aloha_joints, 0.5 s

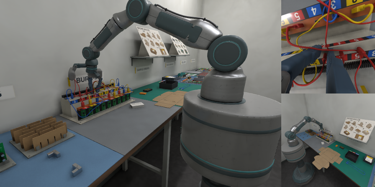R joints -6 58 67 -7 46 40, 764 58 925, 17 -7 -98, 49 87 2, 20. Torso joints 244. Base. Camera -35 669 1177, 55 -79 -27, -82 -57 0
[-0.107, 1.004, 1.177, -0.120, 0.800, 0.704, 0.22, 0.244, 0.000, 0.000, 0.000]

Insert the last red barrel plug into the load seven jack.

[-0.107, 1.000, 1.179, -0.116, 0.804, 0.702, 0.22, 0.244, 0.000, 0.000, 0.000]
